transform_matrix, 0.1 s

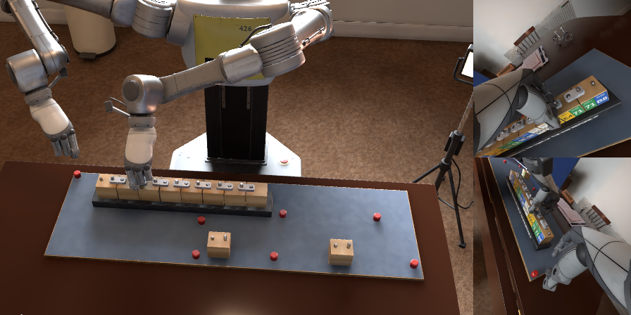R 494 -393 106, 3 3 -100, 76 64 4, 15, tips 16 28 122, 18 73 124, 7 47 80, -11 44 71. L 563 -202 80, 5 1 -100, -100 -6 -5, 6, tips 17 -34 122, 19 -64 123, 7 -49 68, -11 -47 60. Base. Camera 1442 102 1116, -69 -5 -72, -7 100 1
right matrix: -0.644 0.765 0.032 0.494 0.765 0.643 0.031 -0.393 0.003 0.044 -0.999 0.106; gripper: 0.015; thumb: 0.016 0.028 0.122; index: 0.018 0.073 0.124; middle: 0.007 0.047 0.080; ring: -0.011 0.044 0.071
left matrix: 0.065 -0.997 0.050 0.563 -0.998 -0.065 0.006 -0.202 -0.002 -0.050 -0.999 0.080; gripper: 0.006; thumb: 0.017 -0.034 0.122; index: 0.019 -0.064 0.123; middle: 0.007 -0.049 0.068; ring: -0.011 -0.047 0.060
base: 0.000 0.000 0.000

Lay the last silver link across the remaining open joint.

right matrix: -0.644 0.764 0.034 0.494 0.765 0.643 0.030 -0.394 0.001 0.045 -0.999 0.089; middle: 0.007 0.047 0.079
left matrix: 0.064 -0.997 0.048 0.563 -0.998 -0.064 0.008 -0.202 -0.005 -0.048 -0.999 0.079; gripper: 0.007; index: 0.019 -0.065 0.123; middle: 0.007 -0.048 0.068
